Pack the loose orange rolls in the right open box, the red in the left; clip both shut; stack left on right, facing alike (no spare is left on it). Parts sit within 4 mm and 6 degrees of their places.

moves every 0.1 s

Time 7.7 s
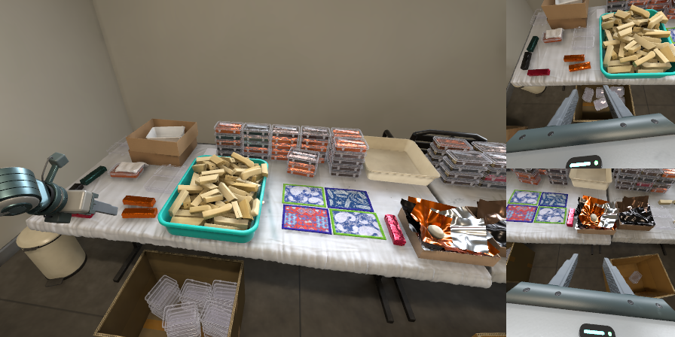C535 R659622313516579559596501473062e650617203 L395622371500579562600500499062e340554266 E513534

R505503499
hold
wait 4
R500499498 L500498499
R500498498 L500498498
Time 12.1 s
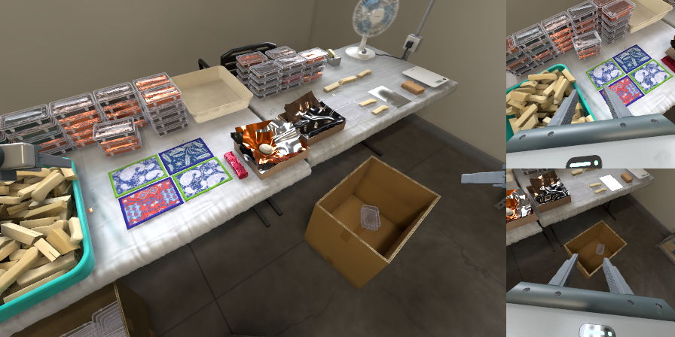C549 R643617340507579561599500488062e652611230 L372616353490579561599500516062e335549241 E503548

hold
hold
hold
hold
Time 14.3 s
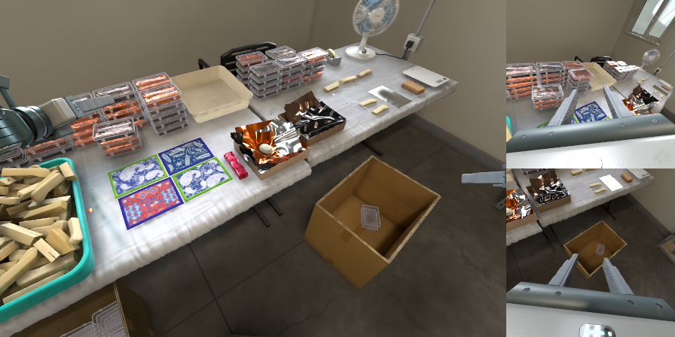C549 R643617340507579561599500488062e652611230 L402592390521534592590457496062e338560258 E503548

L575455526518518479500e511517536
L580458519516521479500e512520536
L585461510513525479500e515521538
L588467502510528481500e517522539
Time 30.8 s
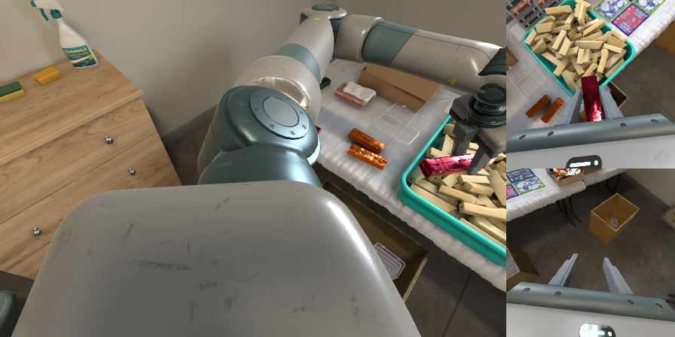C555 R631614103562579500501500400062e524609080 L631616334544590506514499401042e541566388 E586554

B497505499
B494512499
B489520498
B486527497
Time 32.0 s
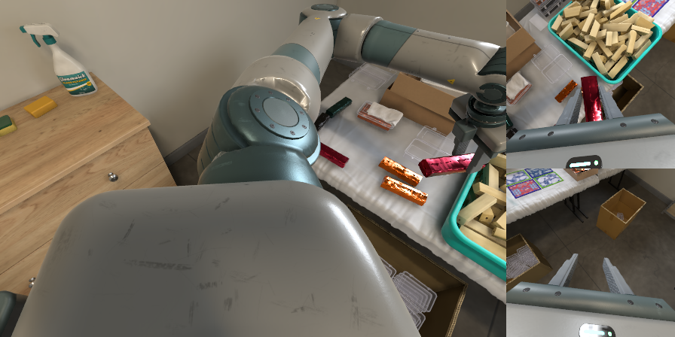C555 R631614103562579500501500400062e525609078 L630616334544590506514500401042e541566386 E586554

B466564493
B466565492
B467565492
B467564492
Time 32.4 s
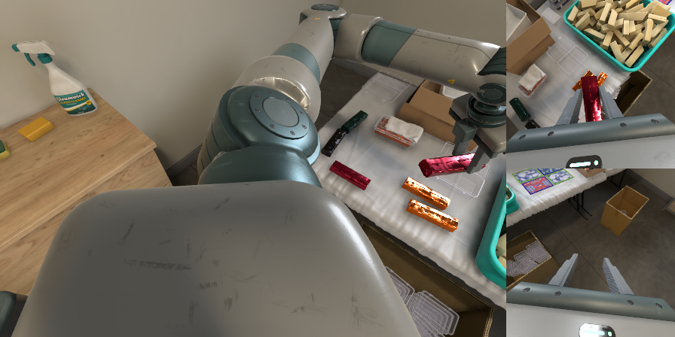C555 R631614103562579500501500400062e525609078 L630616334544590506514499401042e542566385 E586554

B467562493
B468560493
B470557493
B473553494
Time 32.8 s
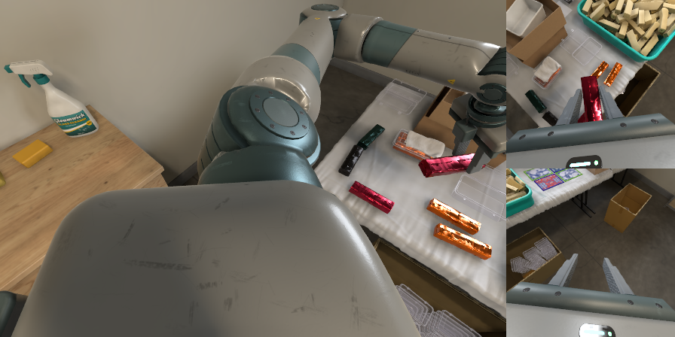C555 R631614103562579500501500400062e525609078 L631616334544590506514499401042e542566385 E586554

B475548495
B477543495
B480537495
B484531496
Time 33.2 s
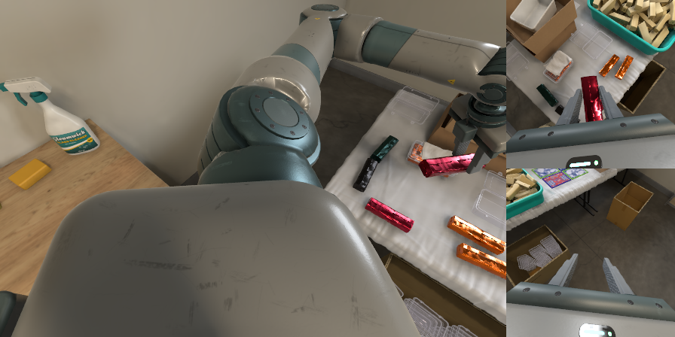C555 R631614103562579500500500400062e524609078 L631616334544590505514499401042e541566386 E586554

B487525497
B490518498
B494511499
hold
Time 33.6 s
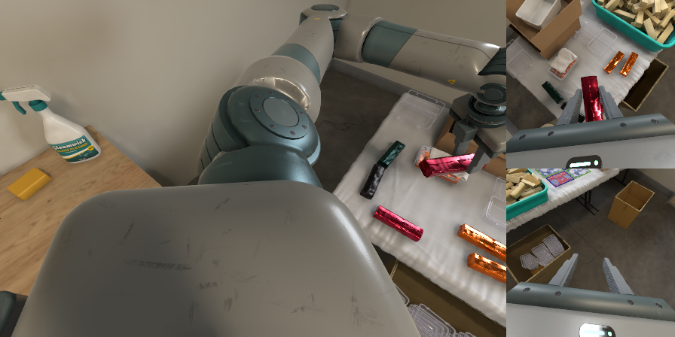C555 R631614103562579500501500400062e523609080 L631616334544590505514499401042e541566387 E586554

B503506499
B508513499
B512523498
B517532497
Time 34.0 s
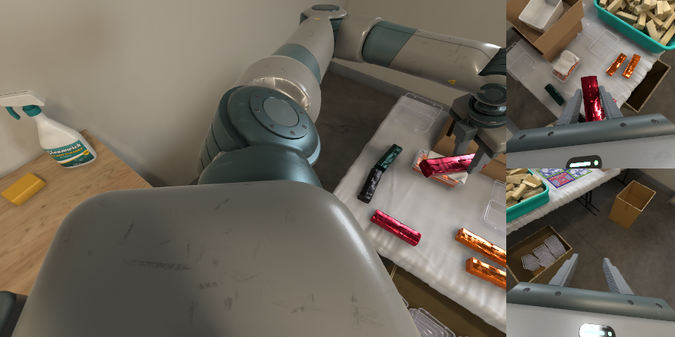C555 R631615104561579501501501400062e522609081 L631616335544590506514500401042e539566388 E586554

B521541497
B525547497
B528552496
B530556495
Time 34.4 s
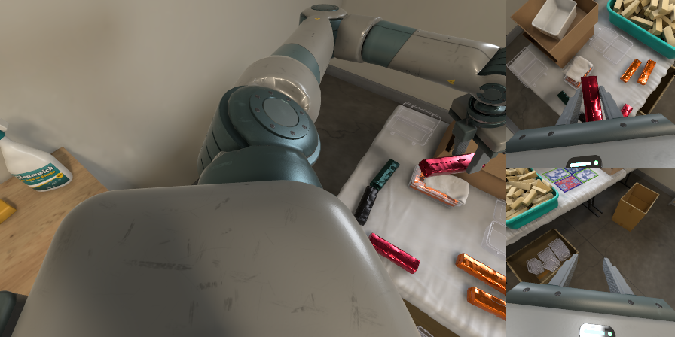C555 R631614103562579500501500400062e522609078 L631616334544590506514500401042e538566386 E586554

B532560495
B533561495
B533561495
B532560495
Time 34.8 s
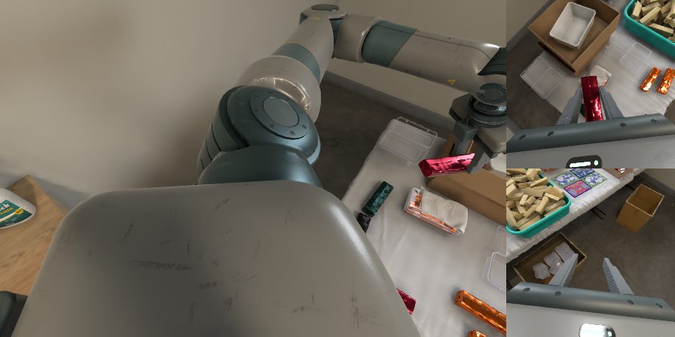C555 R631614103561579500501500400062e521609077 L630616334543590506514499401042e538566385 E586554

B530557495
B528553496
B525547497
B522540497
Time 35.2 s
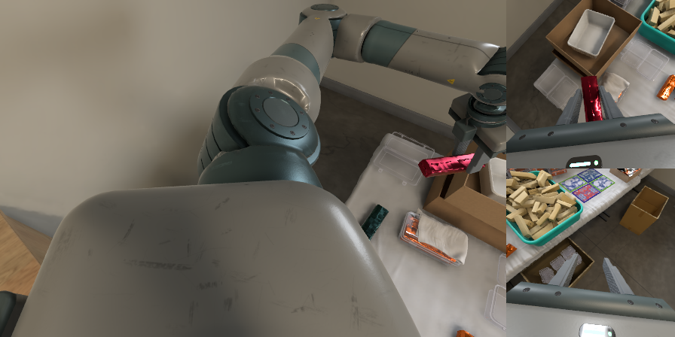C555 R631614103561579500501500400062e521609078 L630616334543590505514499401042e538566385 E586554

B518533497
B513525498
B508515499
B503506499
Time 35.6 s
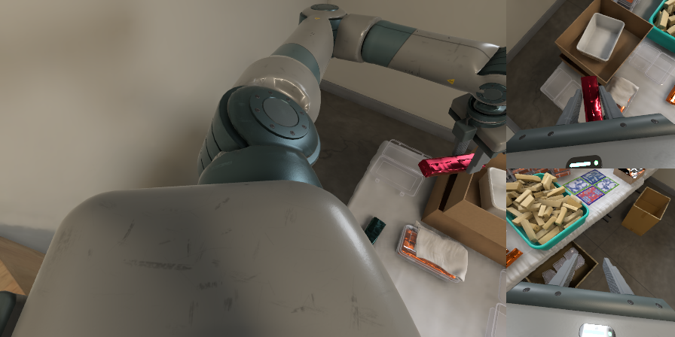C555 R630614102561579500500500400062e522609079 L630616333543590505514499401042e539566387 E586554

hold
hold
hold
hold
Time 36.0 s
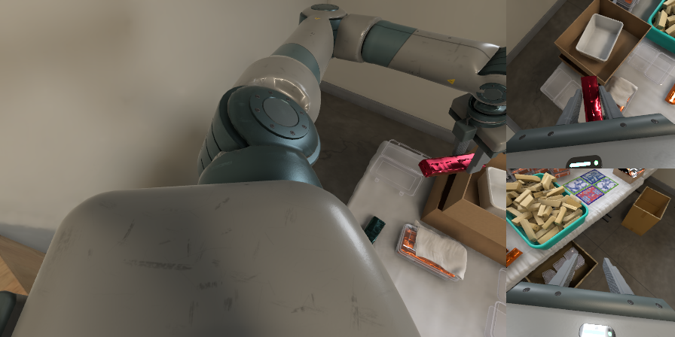C555 R631614103562579500501500400062e523609081 L630616334544590506514500401042e540566389 E586554

hold
hold
hold
hold
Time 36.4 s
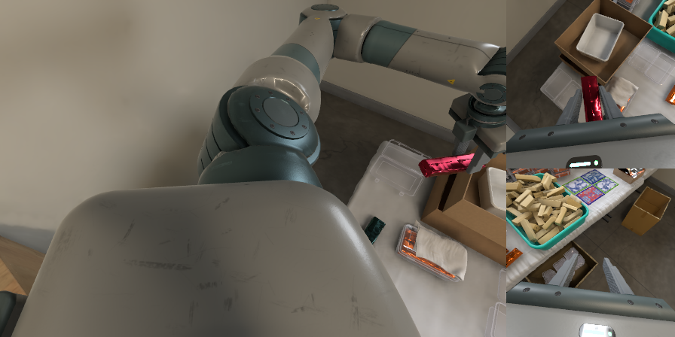C555 R631614103562579500501500400062e523609081 L630616334544590506514499401042e540566388 E586554

hold
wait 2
E493499
E474499
E443498
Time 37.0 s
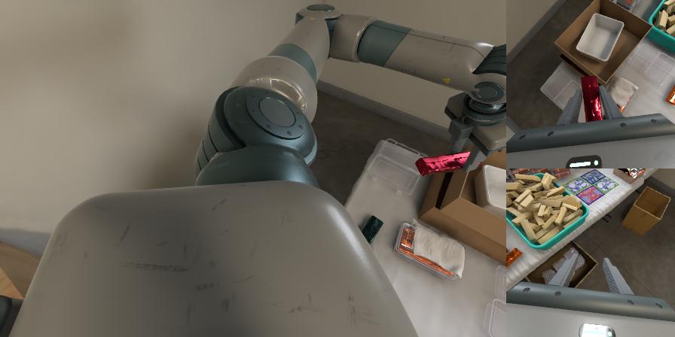C555 R634614107561579502503500400062e527609081 L627616338543590507517499401042e535566389 E584554

E410498
E380497
E358497
E347497
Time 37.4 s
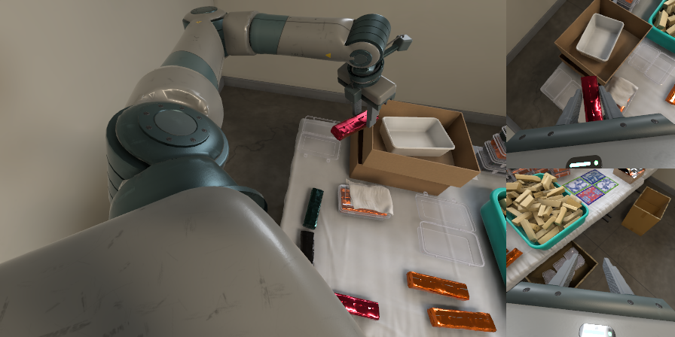C554 R674614175555579528546500411062e588609106 L569616381536590525558499418042e463566388 E559554

E347497
E358497
E380497
E410498
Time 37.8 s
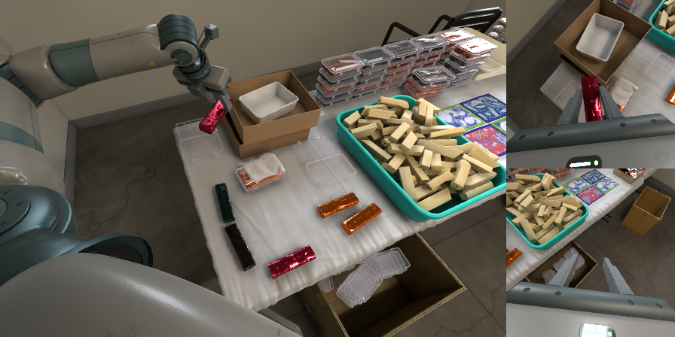C553 R673615285528579555589500454062e643609178 L468617391515590541594499467042e378566336 E523553

E446499
hold
hold
hold
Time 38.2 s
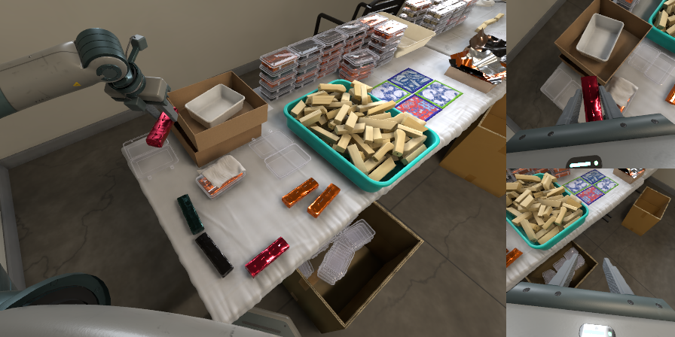C553 R660615315518579559596500471062e650610205 L439617382507590543599499485042e361566311 E513553

hold
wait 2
R478510505499503500500
R456521512498506501500
R437530518497508501500e488522537
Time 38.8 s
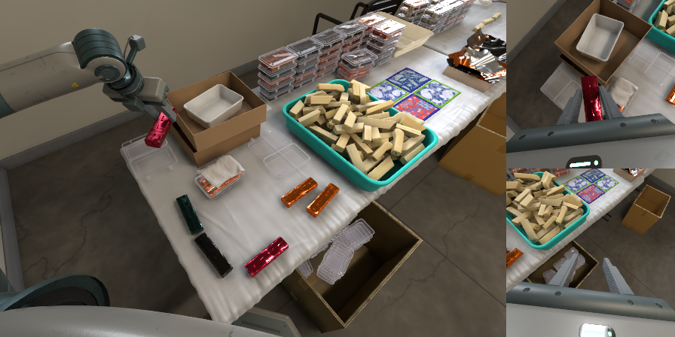C553 R655617317519580558595500469062e649611208 L438617382507590543599500485042e360566311 E513553

R430532521496509501500e489519544
R427533521496510502500e497507546
R427533520496510502500e503495549
R427534519497510502500e503491554
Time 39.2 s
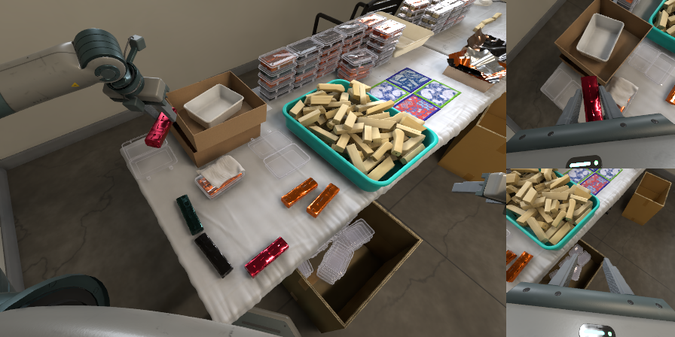C553 R634628324523582552591499459062e648614221 L439617382507590543599500485042e360566311 E513553

R427535519497509502500e498493560
R426535519497509503500e491496566
R426535519496509503500e485498571
R426535519496509503500e479497575
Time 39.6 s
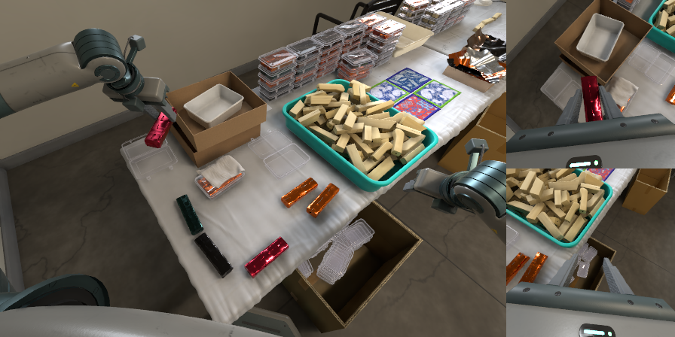C553 R611639330527584546587500450062e646613241 L438617382507590543599500485042e360566311 E513553

R427535519496509503500e474496576
R427535519496510503500e470493577
R427535519496510503500e465490577
R427535519496510503500e461486576
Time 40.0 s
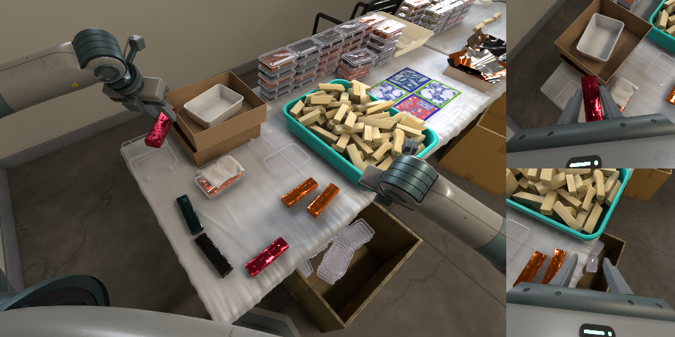C553 R589650337529587540581500441062e637612264 L439617382507590543599500485042e360566311 E513553

R427536519497509503500e457482574
R429538519497509503500e454479571
R435538517497509503500e453478565
R454529512498507503500e464483546
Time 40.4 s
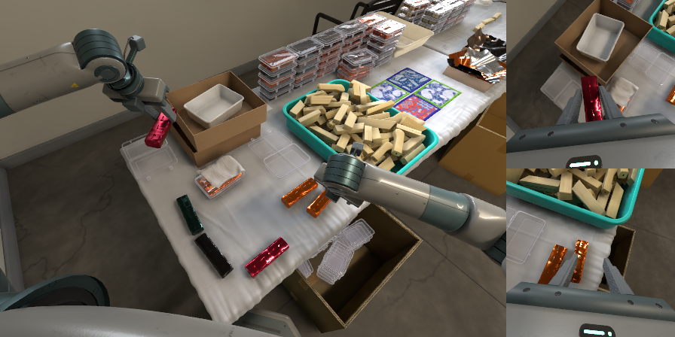C553 R567662343531589534574500433062e623607287 L439617382507590543599499485042e361566310 E513553

R474516506
hold
hold
R500500499
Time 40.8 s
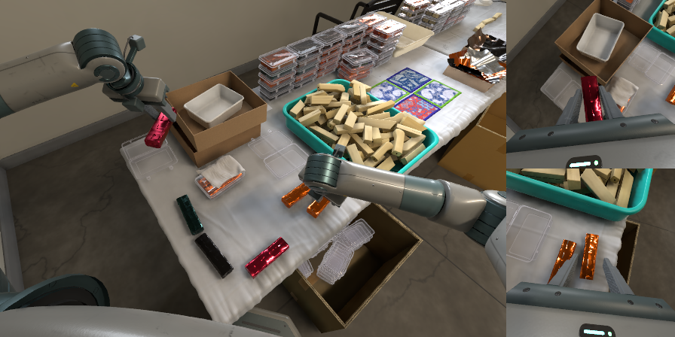C553 R560666345531590532572500430062e619604293 L439617381507590543599499485042e361566310 E513553

R500500499
hold
hold
R507513507499501500497e502492504
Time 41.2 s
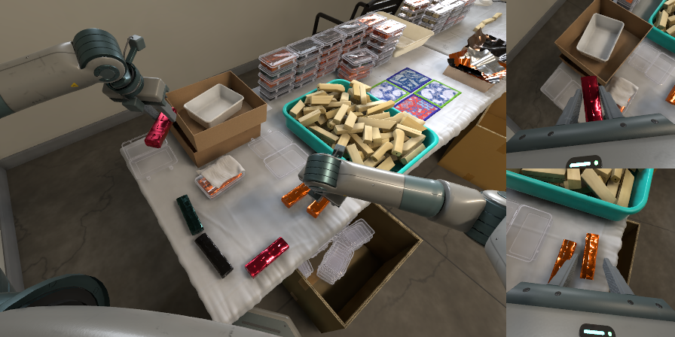C553 R560666345531590532572500430062e619604293 L439617382507590543599499485042e361566310 E513553

R513525514e503491504
R514533515499501500497e502495502
R511531511
R506521505
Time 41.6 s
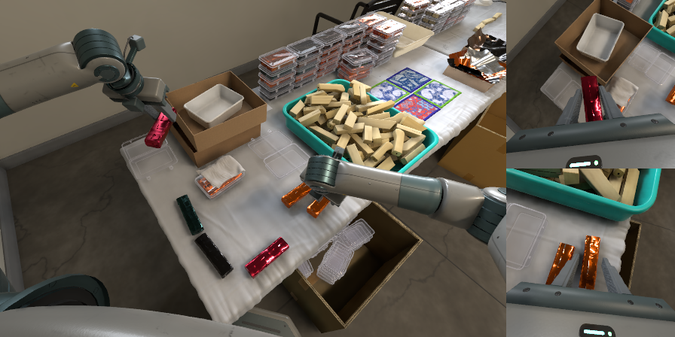C553 R563674349531590530571499430056e619602293 L439617382507590543599499485042e361566310 E513553

hold
hold
R501500499501500500497
R501500499
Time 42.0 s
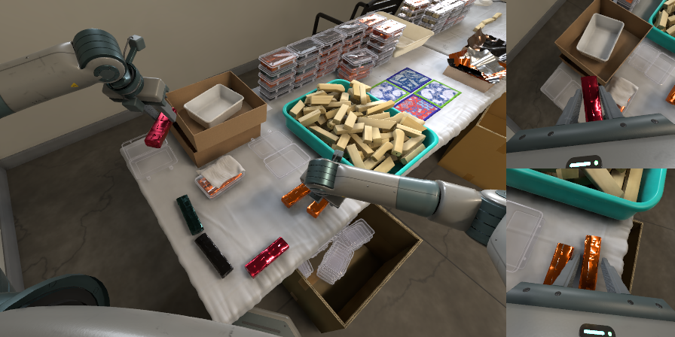C553 R564677350531590530571499430053e619603293 L439617382507590543599499485042e361566310 E513553

R501500499500500500497
hold
R500499499500500500497
hold
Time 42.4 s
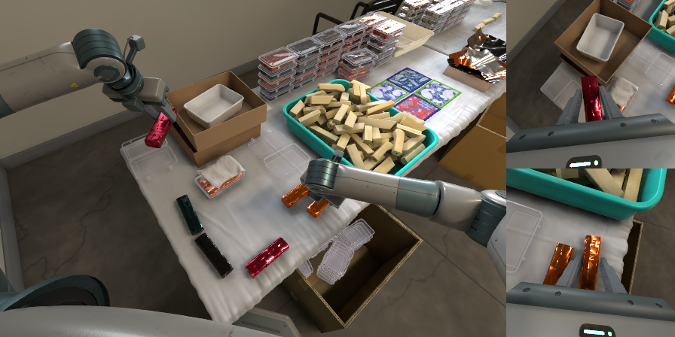C553 R564678350531590530571499430047e619603293 L439617382507590543599499485042e361566310 E513553

R500499499501500500497
hold
R501499499500500500497
hold
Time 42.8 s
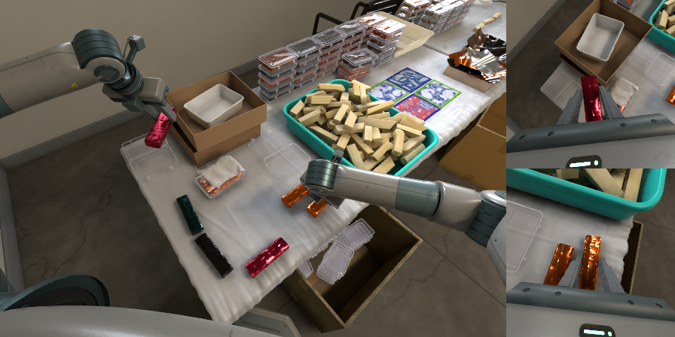C553 R564678350531590531571500430042e619604293 L439617382507590543599499485042e361566310 E513553

R501499499500500500497
hold
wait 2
R500484500
R498469503
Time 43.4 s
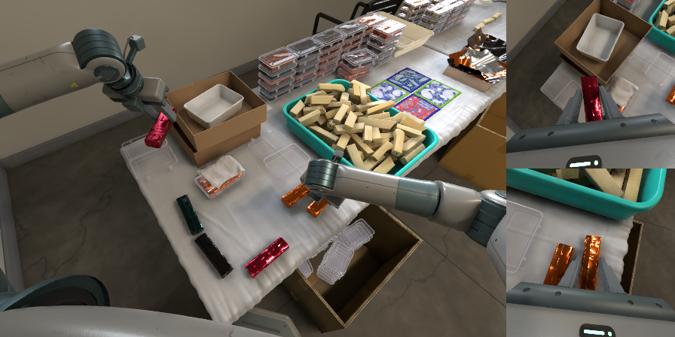C553 R564677350531590531571500430042e619603293 L439617382507590543599499485042e361566310 E513553

R490460515500502501500
R481462528500503501500
R470471543500505501500
R462480555500506500500
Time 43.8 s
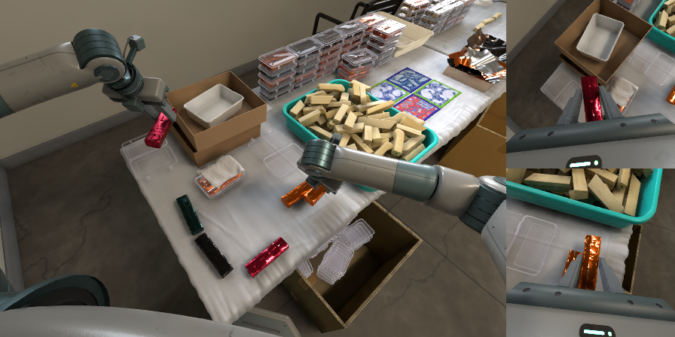C553 R559666357531590530569500428042e614599299 L438617382507590543599499485042e360566311 E513553

R458487561500507500500
R456490563501507500500
R455492564501507500500
R456494563501507500500
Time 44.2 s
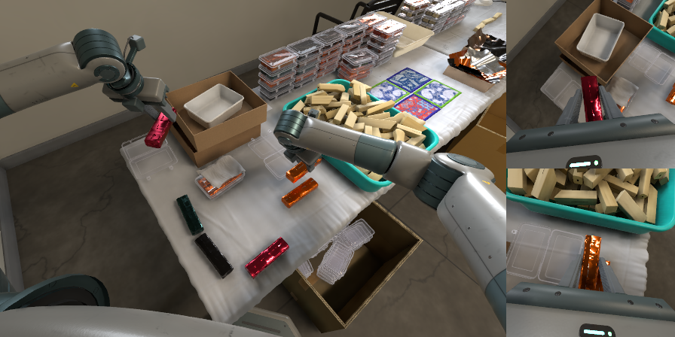C553 R546663376534590527563500423042e595596310 L439617381507590543599499485042e361566310 E513553

R459500559501507500500
R464506551501506500500
R475506535
R486504519
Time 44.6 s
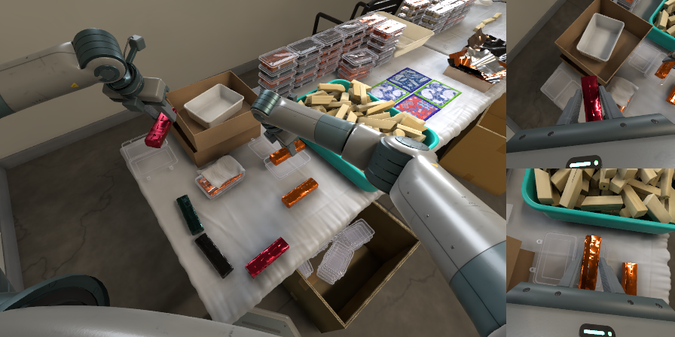C553 R535664393536590524558499418042e572592317 L439617381507590543599499485042e361566310 E513553

hold
hold
hold
R501499499501500500500
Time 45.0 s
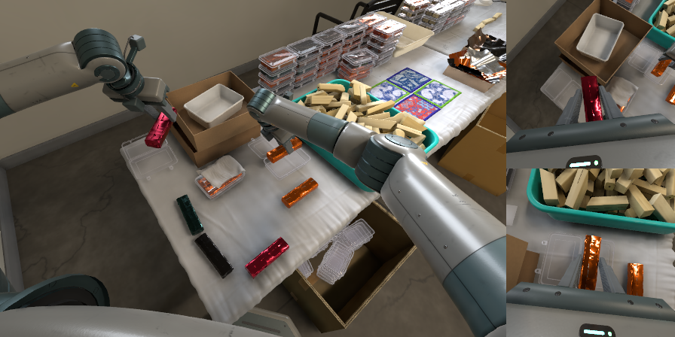C553 R533664395536590525557500418042e569592318 L439617381507590543599499485042e361566310 E513553

R500499499
hold
R501500499
R501507500
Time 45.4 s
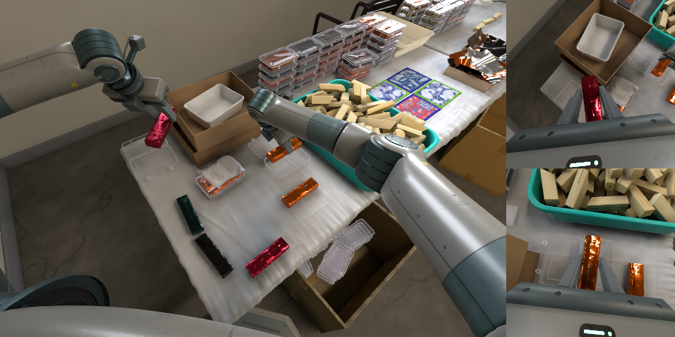C553 R533665395536590525557500418042e569592318 L439617381507590543599499485042e361566310 E513553

R501515500
R500521500
R500522500
R501516500
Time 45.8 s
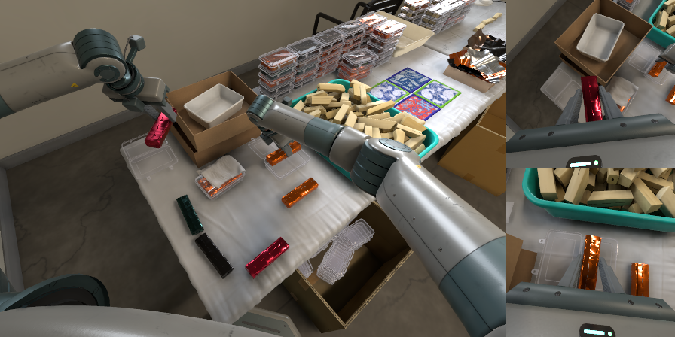C553 R533670396536590525557500418042e566594317 L439617381507590543599499485042e361566310 E513553

R501509499500500500511
hold
hold
hold
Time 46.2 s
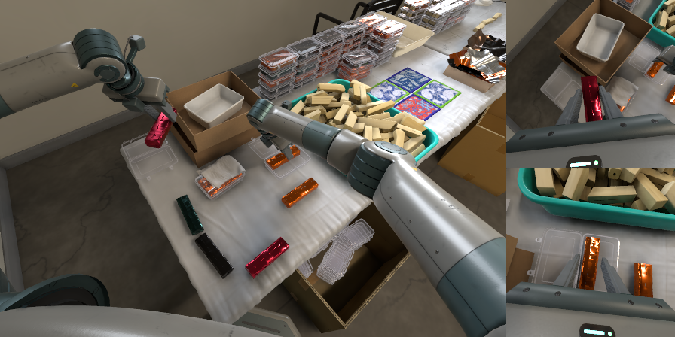C553 R533673396536590525557500418053e565595316 L439617381507590543599499485042e361566310 E513553

hold
hold
R502486486501500500503
R505476471501500500506
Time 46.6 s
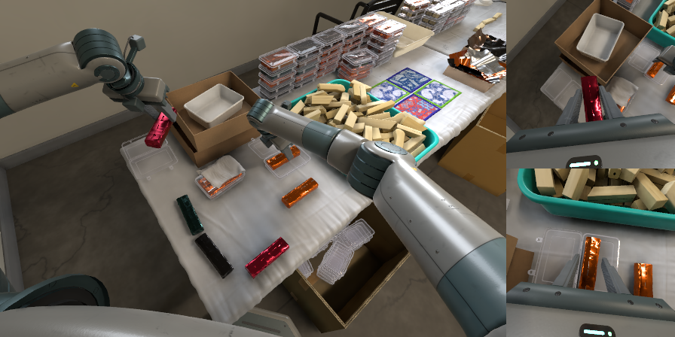C553 R533672395536590525557500418056e566595316 L439617381507590543599499485042e361566310 E513553

R509475450e549502494
R513483433500500500504e557499492
R515492421500499500500e557496491
R516497417e553492491
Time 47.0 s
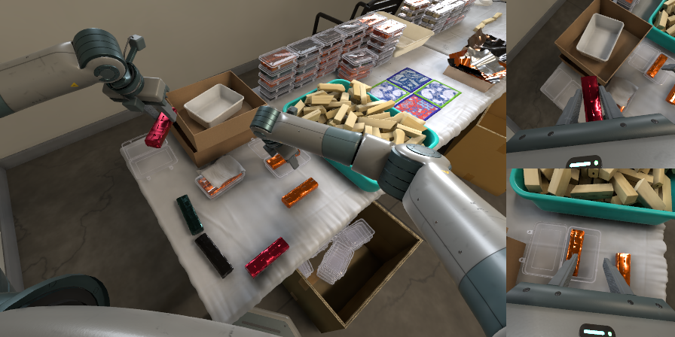C553 R536666379536590527558502419063e583595314 L439617381507590543599499485042e361566310 E513553

R514498420499499500500e544491492
R512498430498499500500e533486496
R509498450e521488498
hold
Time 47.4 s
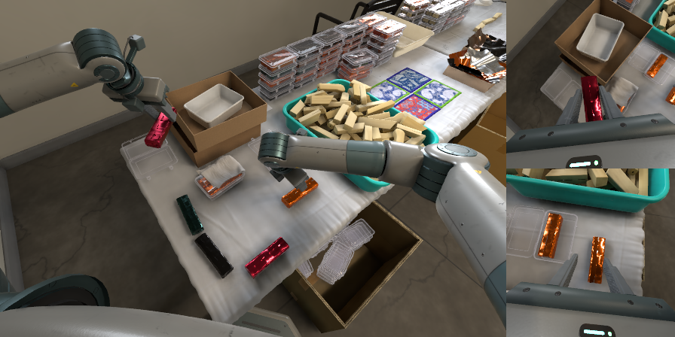C553 R539666357535590528559502420063e595592312 L439617381507590543599499485042e361566310 E513553

hold
hold
hold
hold
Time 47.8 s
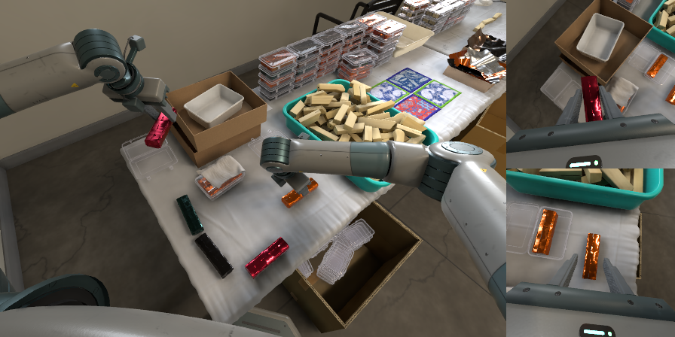C553 R540666354535590526559500419063e596591312 L439617381507590543599499485042e361566310 E513553

hold
hold
R510512504500499500497
R518525508
R520533509500499500497
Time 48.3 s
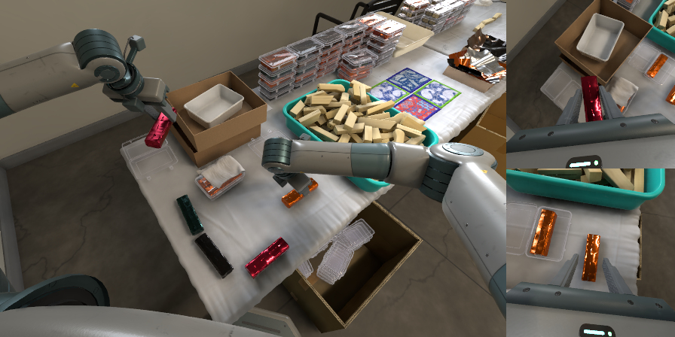C553 R542669355535590526560500420060e597592312 L439617381507590543599499485042e361566310 E513553

R515530506
R508520503
R503511500
hold
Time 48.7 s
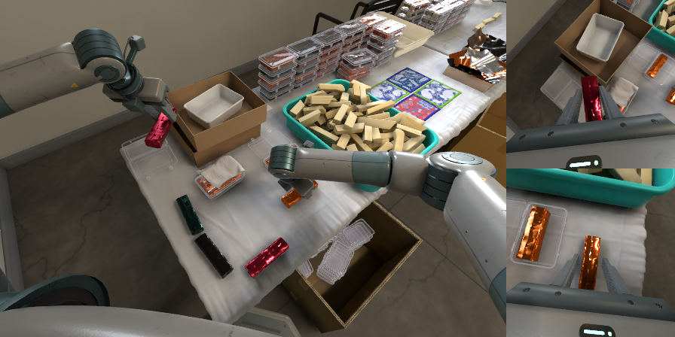C553 R545677357535590526560500420057e598595309 L439617381507590543599499485042e361566310 E513553

R501501499500500500497
hold
R501499499500500500497
hold
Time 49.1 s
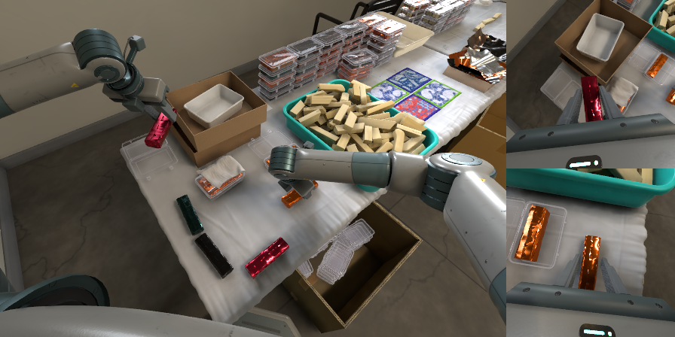C553 R545677357535590526560500420051e598595309 L439617381507590543599499485042e361566310 E513553

R500499499500500500497
hold
R501499499500500500497
R501499499
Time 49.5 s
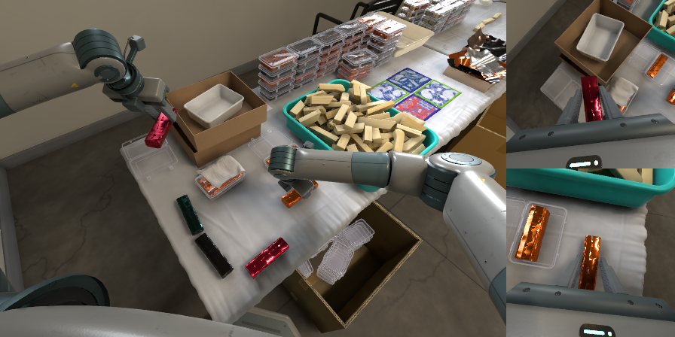C553 R545677357535590526560500420045e598595309 L439617381507590543599499485042e361566310 E513553

R501499499501500500497
hold
R500499499500500500497
R500499499500500500500
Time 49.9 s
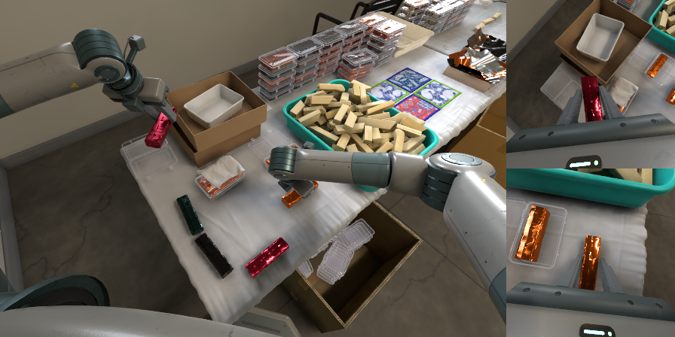C553 R545677357535590527560500420042e598595309 L439617381507590543599499485042e361566310 E513553

hold
hold
R501484500
R500469503
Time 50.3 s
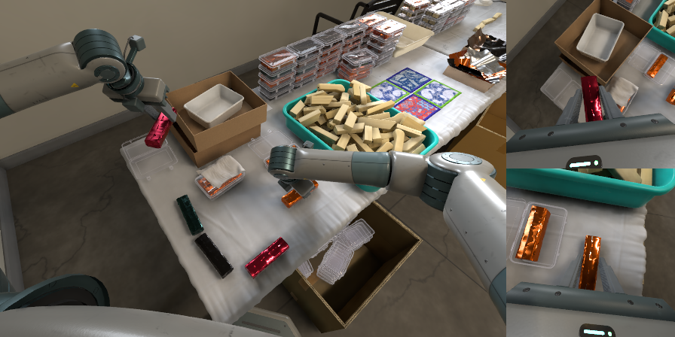C553 R545675357535590526560500420042e598595309 L439617381507590543599499485042e361566310 E513553

R498459517
R494460532500501500500
R490468550500502500500e473475520
R488477562500503500500
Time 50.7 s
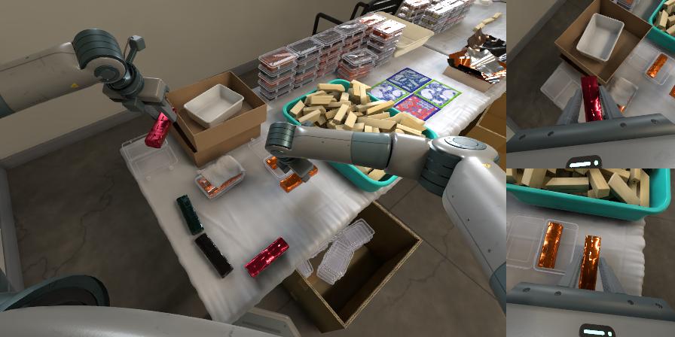C553 R543664368536590526559500419042e596588313 L439617382507590543599499485042e361566310 E513553

R487490566
R488500561501502500500
R492504543
hold
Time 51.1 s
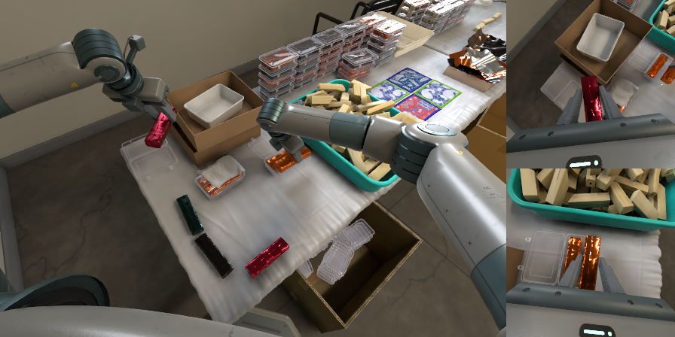C553 R540664385537590524557499418042e583585318 L439617381507590543599499485042e361566310 E513553

hold
R501499502501500501500
hold
hold
